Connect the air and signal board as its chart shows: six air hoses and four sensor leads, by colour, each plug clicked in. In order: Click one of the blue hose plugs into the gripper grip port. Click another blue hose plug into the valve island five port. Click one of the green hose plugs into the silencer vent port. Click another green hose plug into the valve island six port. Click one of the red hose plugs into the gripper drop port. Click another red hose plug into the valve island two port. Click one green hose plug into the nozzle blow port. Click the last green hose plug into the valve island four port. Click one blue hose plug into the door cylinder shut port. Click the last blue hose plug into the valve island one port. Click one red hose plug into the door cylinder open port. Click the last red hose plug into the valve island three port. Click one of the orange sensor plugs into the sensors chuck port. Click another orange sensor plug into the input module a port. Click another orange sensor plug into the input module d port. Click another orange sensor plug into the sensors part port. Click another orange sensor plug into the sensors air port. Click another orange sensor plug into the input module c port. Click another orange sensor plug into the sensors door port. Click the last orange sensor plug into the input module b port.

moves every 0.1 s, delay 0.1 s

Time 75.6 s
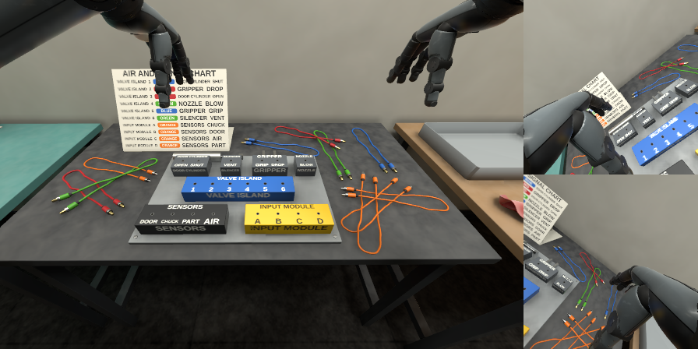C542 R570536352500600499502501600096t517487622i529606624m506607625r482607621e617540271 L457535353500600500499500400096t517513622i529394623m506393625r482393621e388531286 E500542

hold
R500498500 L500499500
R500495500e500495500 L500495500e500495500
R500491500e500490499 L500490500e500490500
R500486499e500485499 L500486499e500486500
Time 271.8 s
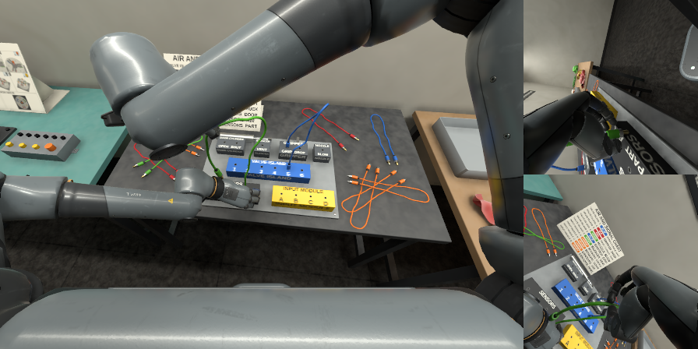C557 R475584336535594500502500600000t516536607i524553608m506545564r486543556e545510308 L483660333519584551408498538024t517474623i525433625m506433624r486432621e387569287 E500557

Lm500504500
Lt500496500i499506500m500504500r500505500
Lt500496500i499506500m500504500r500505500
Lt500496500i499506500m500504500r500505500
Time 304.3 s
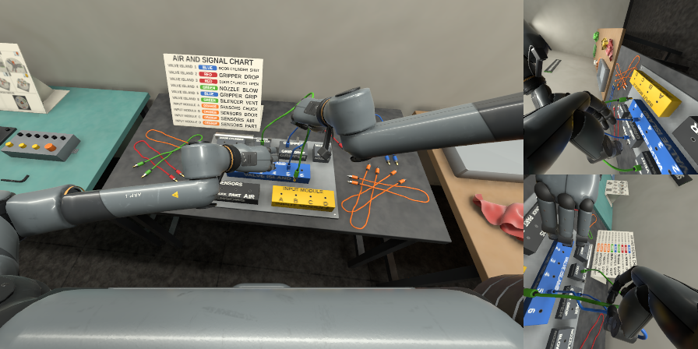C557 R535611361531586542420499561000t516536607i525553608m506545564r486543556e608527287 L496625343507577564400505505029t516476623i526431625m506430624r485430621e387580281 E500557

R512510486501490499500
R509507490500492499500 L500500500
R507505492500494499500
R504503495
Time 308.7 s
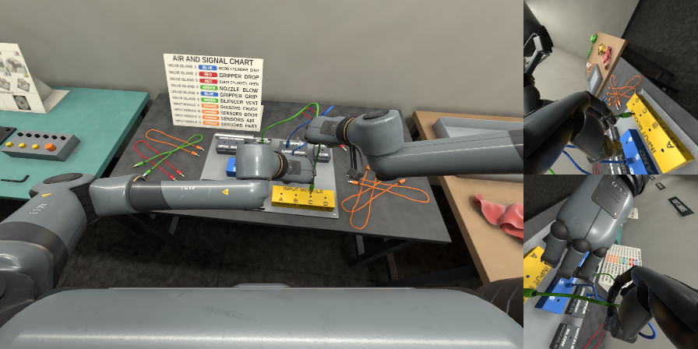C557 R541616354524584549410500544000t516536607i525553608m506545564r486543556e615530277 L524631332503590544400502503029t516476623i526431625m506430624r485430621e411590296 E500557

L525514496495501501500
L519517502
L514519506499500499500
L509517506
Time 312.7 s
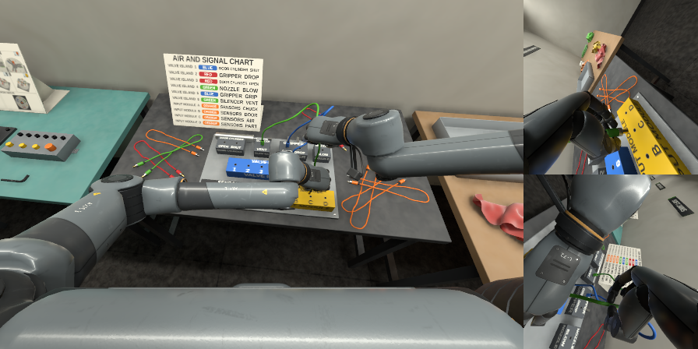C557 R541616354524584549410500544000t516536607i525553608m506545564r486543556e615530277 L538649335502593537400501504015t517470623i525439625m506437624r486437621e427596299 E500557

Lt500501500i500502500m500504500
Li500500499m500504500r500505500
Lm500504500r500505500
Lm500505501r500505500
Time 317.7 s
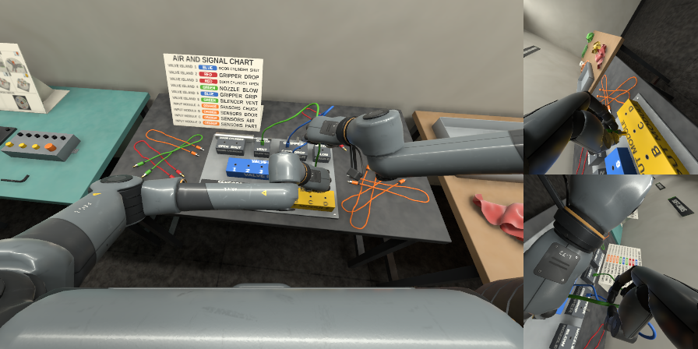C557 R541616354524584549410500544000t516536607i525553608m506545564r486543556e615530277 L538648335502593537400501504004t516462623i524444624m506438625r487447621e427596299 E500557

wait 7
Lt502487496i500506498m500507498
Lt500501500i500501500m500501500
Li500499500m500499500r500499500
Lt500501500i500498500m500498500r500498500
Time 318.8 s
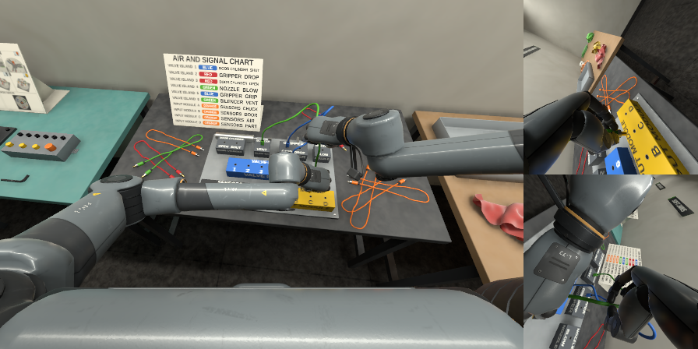C557 R541616354524584549410500544000t516536607i525553608m506545564r486543556e615530277 L538648335502593537400501504006t516463624i524444624m506438626r487447621e427596299 E500557

Lt500501500i500497500r500497500
Lt500502500i500497500m500497500r500496500
Lt501507500i501493500m500495499r499491500
Lm500496499r499491500
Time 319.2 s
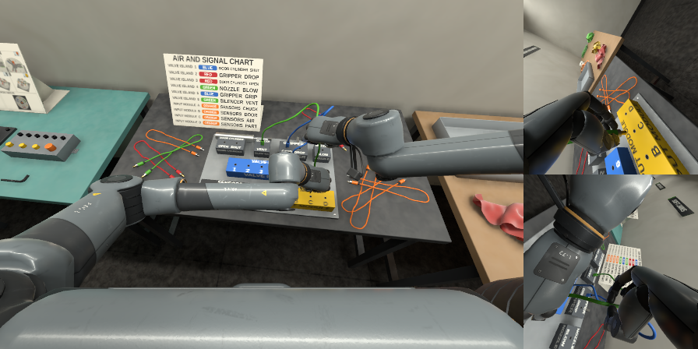C557 R541616354524584549410500544000t516536607i525553608m506545564r486543556e615530277 L538648335502593537400501504010t516466624i525441624m506435626r487444621e427596299 E500557

Lm500500499r499492500
Li500498501
hold
Lm500501500
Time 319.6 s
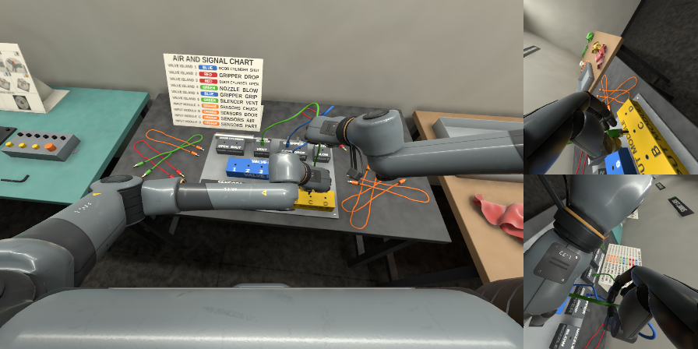C557 R541616354524584549410500544000t516536607i525553608m506545564r486543556e615530277 L538648335502593537400501504021t517472624i525435624m506433625r486435621e427596299 E500557

L500500501
hold
L500500501
hold
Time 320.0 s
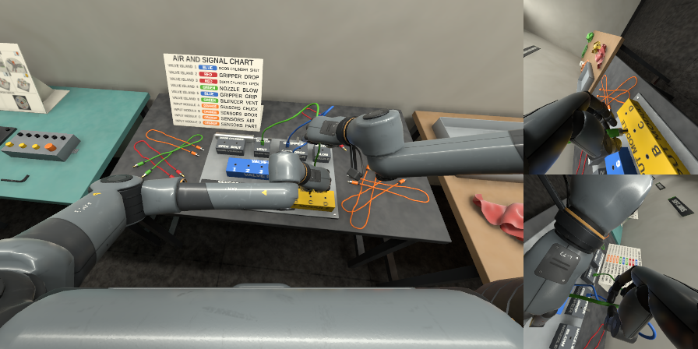C557 R541616354524584549410500544000t516536607i524553608m506545564r486543556e615530277 L538648335502593537400501504020t517472624i525435625m506434625r486434621e427596299 E500557

hold
hold
hold
hold
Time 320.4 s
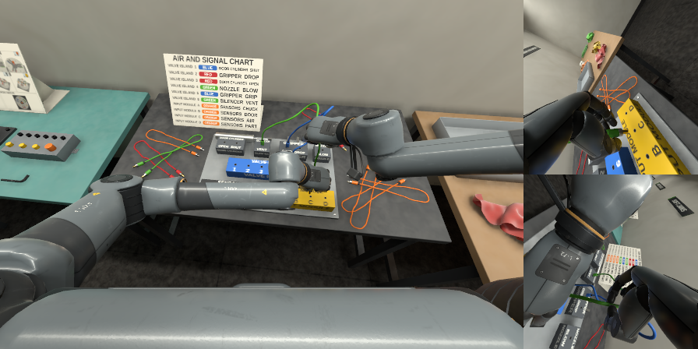C557 R541616354524584549410500544000t516536607i525553608m506545564r486543556e615530277 L538648335502593537400501504020t517472624i525435625m506434625r486434621e427596299 E500557

hold
Lt500497500i500504500m500503500r500502500
Lt500494500i499506500m500506500r500505500
Li499506500
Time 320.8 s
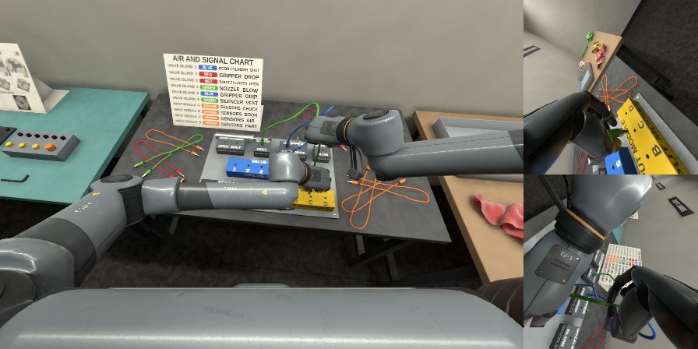C557 R541616354524584549410500544000t516536607i524553608m506545564r486543556e615530277 L538648335502593537400501504020t517471624i525436625m506435625r486434621e427596299 E500557

Lt500495500i499506500m500506500r500505500
Lt500499500i499507500m500506500r500505500
Lt501493498i500505498m500502499r501507500
Lt502478492i499511495m500505497r501507500
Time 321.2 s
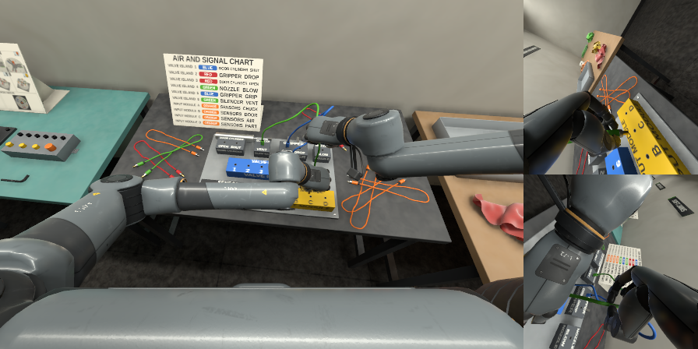C557 R541616354524584549410500544000t516536607i525553608m506545564r486543556e615530277 L538648335502593537400501504010t517468624i524442626m506441626r486440621e427596299 E500557

Lt505464483i499517491m500508495
Lt506462481i498520490m500511494
Li498521490m500513494
Lt506466483
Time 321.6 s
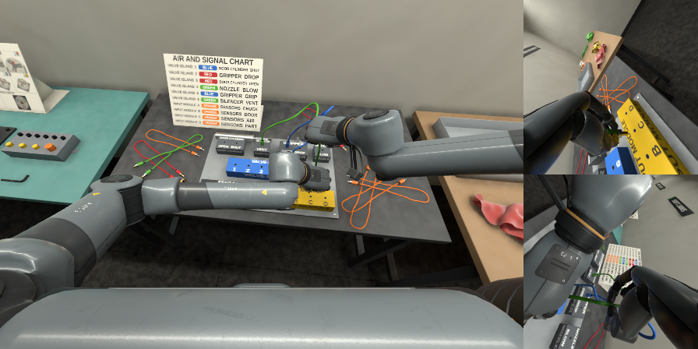C557 R541616354524584549410500544000t516536607i525553608m506545564r486543556e615530277 L538648335502593537400501504006t516464623i524443625m506440625r487447621e427596299 E500557

hold
Lt507466483m500514493
hold
hold
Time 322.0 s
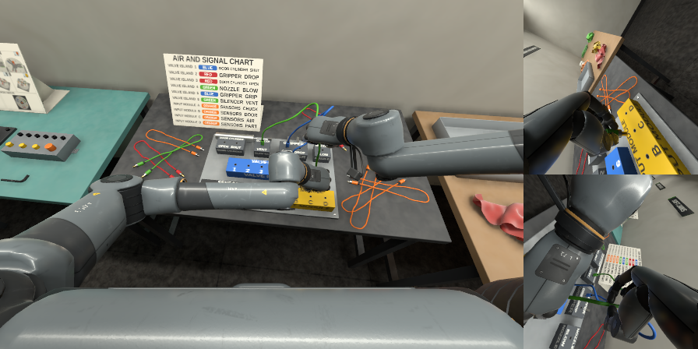C557 R541616354524584549410500544000t516536607i525553608m506545564r486543556e615530277 L538648335502593537400501504005t515463623i524443625m506440625r487447621e427596299 E500557

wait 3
Rt502505498i500495498m500500501r500499501
Rt501500499i500502499m500499505r500498504
Rt501494500i501509500m500498508r500497509
Rt501492500i501511500m500500506r500499507
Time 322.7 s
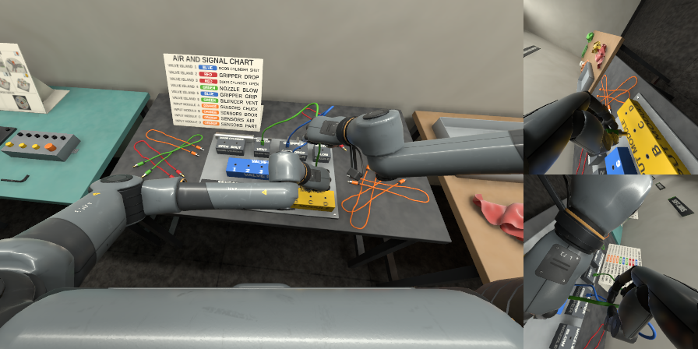C557 R541616354524584549410500544000t517536607i525554608m506544566r487542559e615530277 L538648335502593537400501504005t515463623i524443625m506440625r487447621e427596299 E500557

Rt501492501i501510501m500500506r500500506
Ri500505501m500500505r500500503
Ri500501500
hold
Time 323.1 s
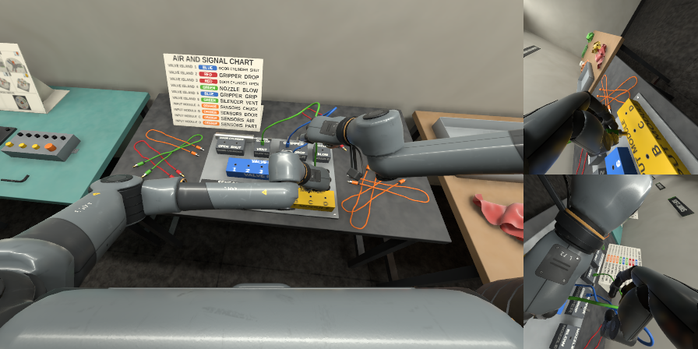C557 R541616354524584549410500544010t518528608i526565609m506544574r487540566e615530277 L538648335502593537400501504005t515463623i524443625m506440625r487447621e427596299 E500557

R500499500
hold
R499496498
R498492496 Lt508466483m500515493
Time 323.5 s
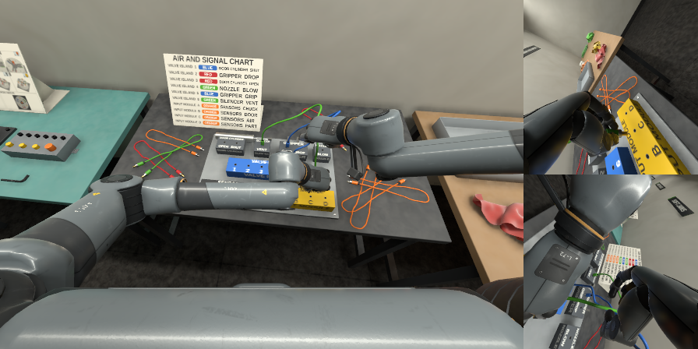C557 R541615354524584549410500544010t518528608i526565609m506543575r487540566e615530277 L538648335502593537400501504005t515463623i524443625m506440625r487447621e427596299 E500557

R497486493
R495481490
R496478490
R499479491500501500500
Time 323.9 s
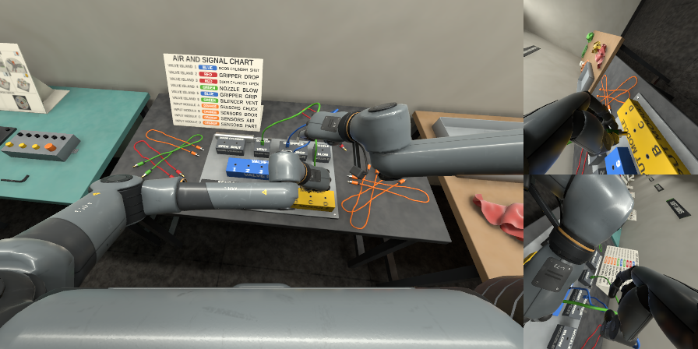C557 R539608351524584549410500544010t518528608i526565609m506543575r487540566e616527274 L538648335502593537400501504005t516463623i524443625m506440625r487447621e427596299 E500557

R505482500498502501500
R513488513497503502500
R520494527496504502500t499500500 L501499505502496499500
R524497539495504503500 L502499514506491497500
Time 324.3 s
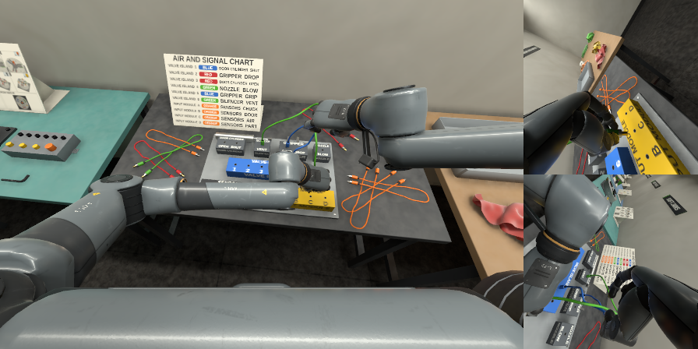C557 R543602353524586546412499547010t518528608i526565609m506543575r487540566e617524269 L538648336502593537400501503005t516463623i524443625m506440625r487447621e427596299 E500557

R527499540494504503500e493495511 L502500520508488495500
R532499533494505503500e497500506 L501501521509487495500
R537499519494505503500e502498495 L500501520510486496500
R544499503495505504500e507500483 L499503519511486497500
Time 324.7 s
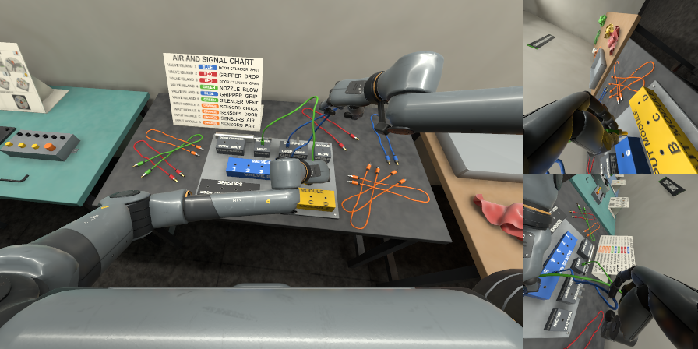C557 R556602368523590536415500553010t517528608i526565609m506543575r487540566e615522272 L538648344500588548401508485005t516463623i524443625m506440625r487447621e430602293 E500557

R549500491495506504500e512504473 L497506519510487497500
R551500484495506503500 L496508519510489498500
R549501479494505503500 L496510518508491499500
R547501476494505503500 L495513517505494499500
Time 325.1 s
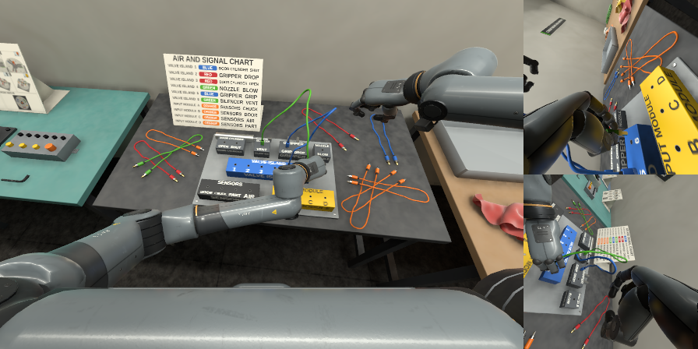C557 R577602363520594528420499560010t517528608i526565609m506543575r487540566e618523263 L537651353493580559406514469005t516463623i524443625m506440625r487447621e435609286 E500557

R545501472494505504500 L496514513503497499500e505502499
R543501469494505504500 L497514508e503501500
R541500466494504504500 L499511504
R538500464494504504500 L500509501
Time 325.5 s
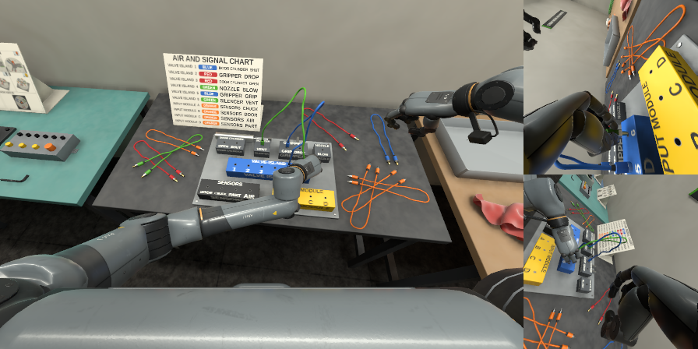C557 R596602350515597519424499565010t517528608i526565609m506543575r487540566e622526246 L535656358491578562408517466005t516463623i524443625m506440625r487447621e438610284 E500557

R532501460494505504500e499514460 L499506500t508467483m500515492
R525501455494505504500e496517456
R518501452494505504500e492518454
R514501450494505504500 L499502500
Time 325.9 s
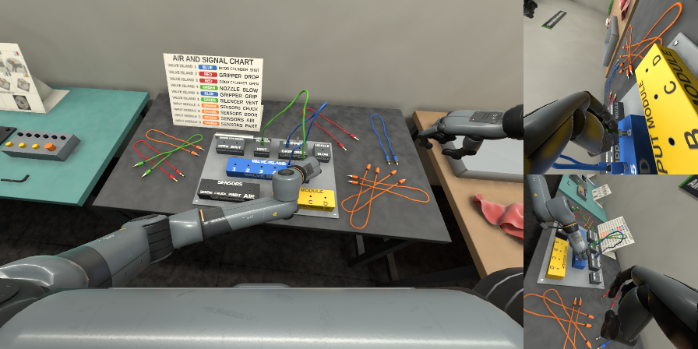C557 R609602332509599511429498571010t517528608i526565609m506543575r487540566e621533228 L535658359491578562408517466005t517463623i524443625m506440625r487447621e438611284 E500557

R512502449494505504500e484506458
R512501449494505505500e481492463
R512501456494504505500e482488470
R512500468495503503500e487488483
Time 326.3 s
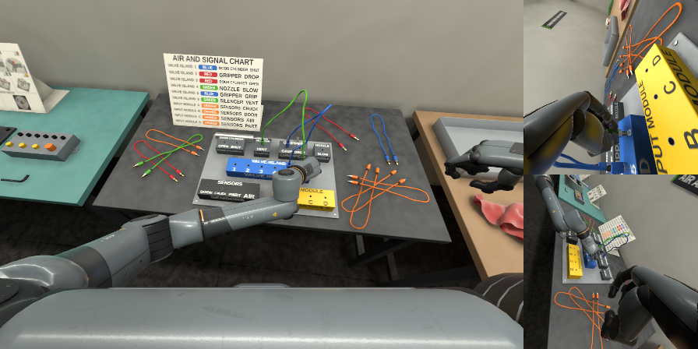C557 R614602310503600504435499576010t517528608i526565609m506543575r487540566e614535209 L535658359491578562408517466005t517463623i524443625m506440625r487447621e438611284 E500557

R509500483497502502500e493490493
R505501494498501501500
hold
hold
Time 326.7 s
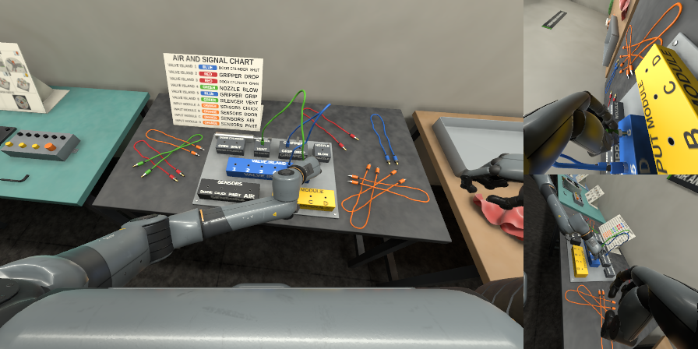C557 R617602303500600501437499577010t517528608i526565609m506543575r487540566e610531204 L535658359491578562408517466005t517463623i524443625m506440624r487447621e438611284 E500557

hold
L500501504497499503500
L502500507495498505500
L502501507
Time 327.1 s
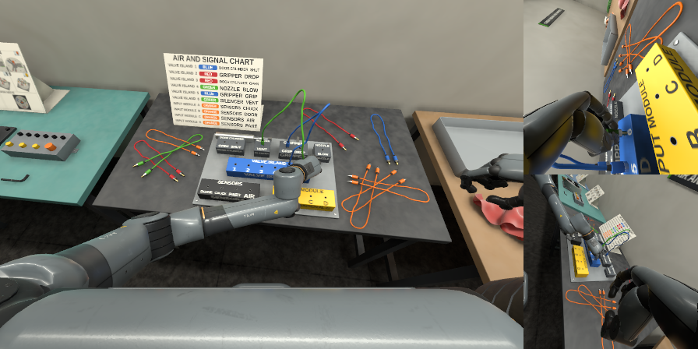C557 R617602303500600501437500578010t517528608i526565609m506543575r487540566e610531204 L536658360489579560408514464005t517464623i524443625m506440624r487447621e439610285 E500557

L501502504
R499500500 L500502503
L500502503
L500503504
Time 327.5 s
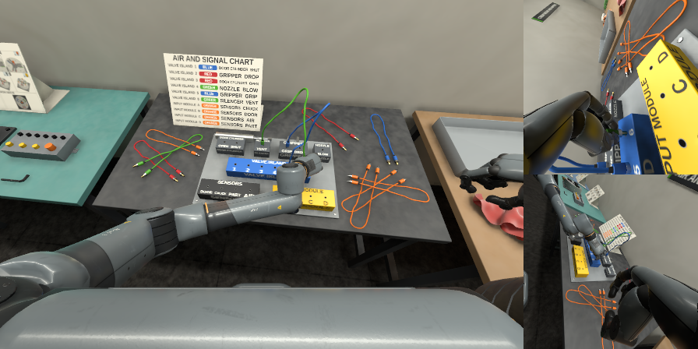C557 R616602303500600501437500577010t517528608i526565609m506543575r487540566e610531205 L536658361487580558408511464005t517464623i524443625m506440624r487447621e441609287 E500557

L500503505
L500503505
L500503505
L499504503
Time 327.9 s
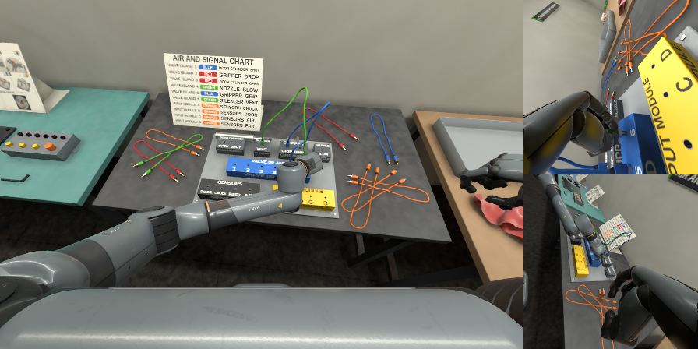C557 R616602303500600501437500577010t517528608i526565609m506543575r487540566e610531204 L536658362487580558408511463005t517463623i524443625m506440625r487447621e442609288 E500557

L500503500500500500500
L500504499
L500504500
L500504500
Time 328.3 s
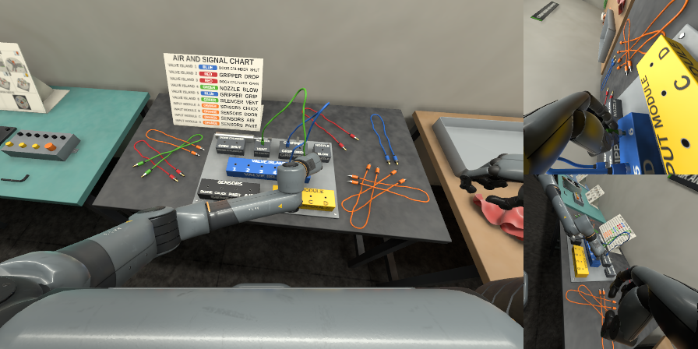C557 R616602303500600501437500577010t517528608i526565609m506543575r487540566e610531204 L536659362486580558408511463005t517463623i524443625m506440624r487447621e442609287 E500557

hold
hold
hold
Lt502491498i499509496m500509497r499493500
Lt505478492i499511495m500514492
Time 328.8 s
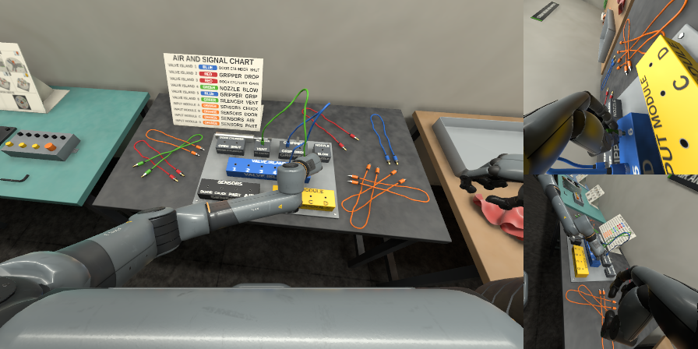C557 R616602303500600501437500577010t517528608i526565609m506543575r487540566e610531204 L536659362487580558408511463005t517463623i524443625m506440624r487447621e442609287 E500557

Lr499493499
Lm500512493r499491500
Lt505477492r499491500
Lt504478492r499489501
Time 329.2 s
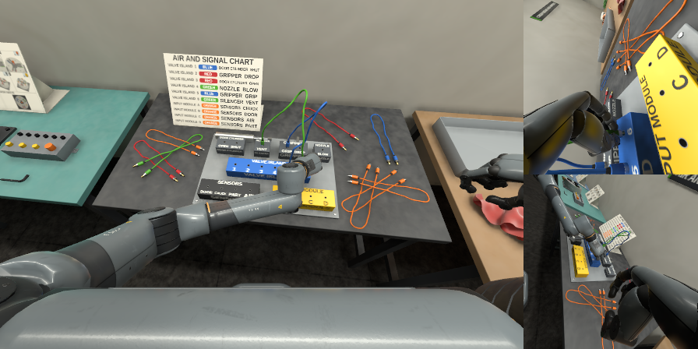C557 R616602303500600501437500577010t517528608i526565609m506543575r487540566e610531204 L536659362486580558408511463006t517466624i524444624m506442623r486439620e442609287 E500557

Lr499489501
Lt504479493m500512494r499489500
hold
hold
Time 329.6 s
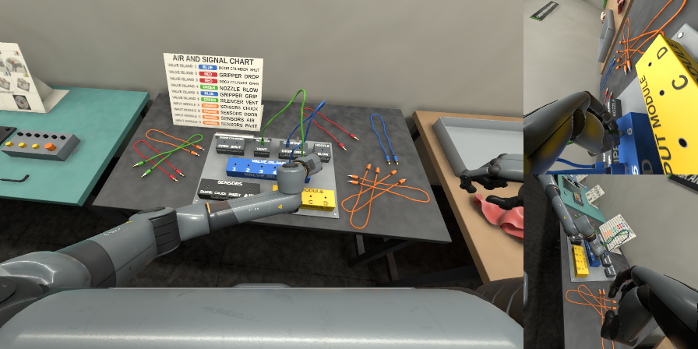C557 R616602303500600501437500577010t517528608i526565609m506543575r487540566e610531204 L536659362486580558408511463006t517466624i524444624m506442623r485425621e442609287 E500557

hold
L500503501
L500504501
L500505502497500501500
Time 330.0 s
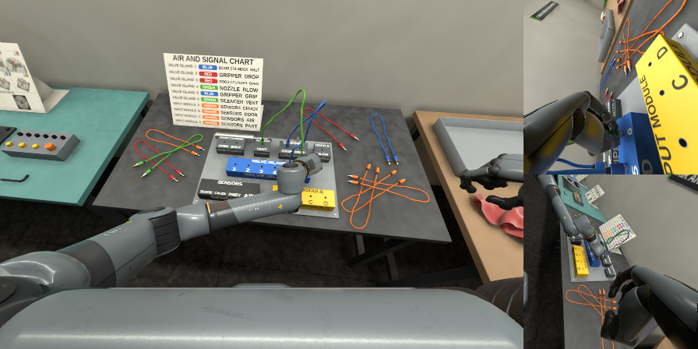C557 R616602303500600501437500577010t517528608i526565609m506543575r487540566e610531204 L536659362486580558408511463006t516466624i524444624m506442623r485421621e442609287 E500557

L500506503494499502500
L501507502498498505500
L502508499504498506500
L500510498508500502500
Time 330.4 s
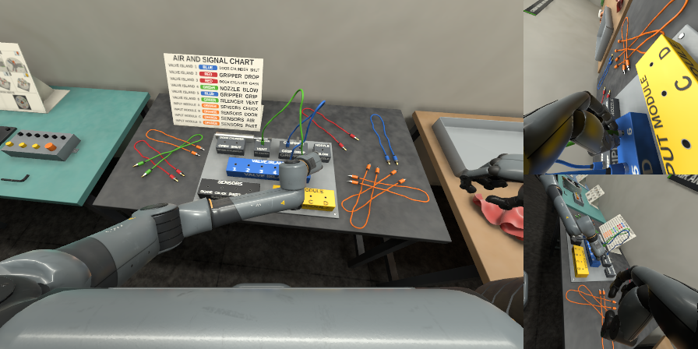C557 R617602303500600501437500577010t517528608i526565609m506543575r487540566e610531205 L537660363483581556408506462006t516466624i524445623m506442623r485421621e445608289 E500557

L497510497509502497500
L494510498504503493500
L493511500499504490500
L493511502494502492500
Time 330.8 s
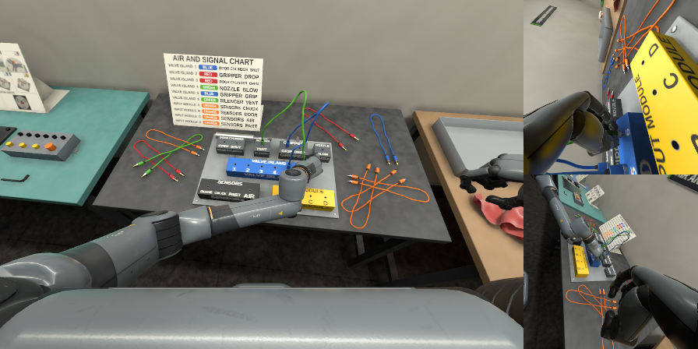C557 R616602303500600501437500577010t517528608i526565609m506543575r487540566e610531205 L537660362486575564407513465006t515466624i524445623m506441624r485421621e443610286 E500557

L495511504490500497500
L497512505489498503500r500498500e503488515
L499513505492497508500t506480494i499510496e510488515
L501515503498497510500t506481494r500498500e514495507
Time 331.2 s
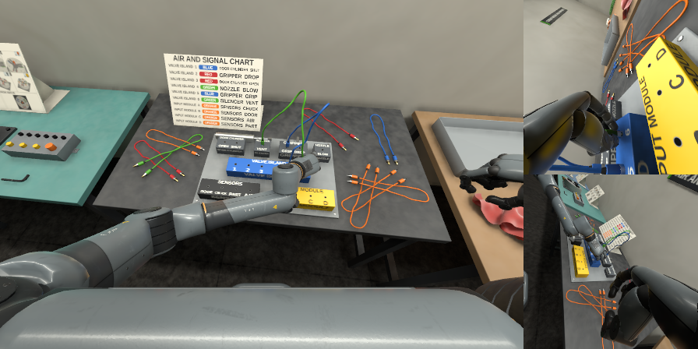C557 R617602303500600501437500577010t517528608i526565609m506543575r487540566e610531205 L536660363492582557408515464005t514465624i524445623m506441623r485421621e441608289 E500557

L501515500502497509500
L497513500504499502500i499509496
L494509500503502495500t502481494
L493509500
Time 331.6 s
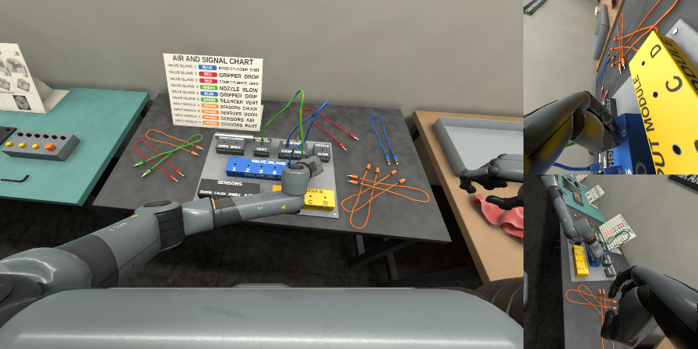C557 R616603303500600501437500577010t517528608i526565609m506543575r487540566e610531204 L537662362482579558408507462004t517466624i524447622m506442623r484419621e444607289 E500557

L495507501
L497502501
L498496502
L498495502500500500500
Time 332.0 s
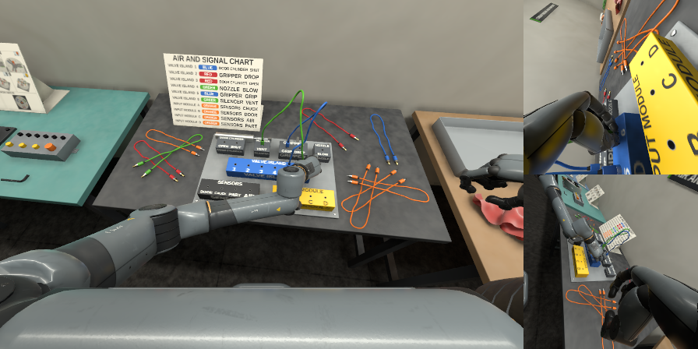C557 R616602303500600501437500577010t517528608i526565609m506543575r487540566e610531204 L536662362487580559407511464005t516465624i524446623m506441624r484419621e442608289 E500557

hold
Li499508497
Li499508497
Li499507497
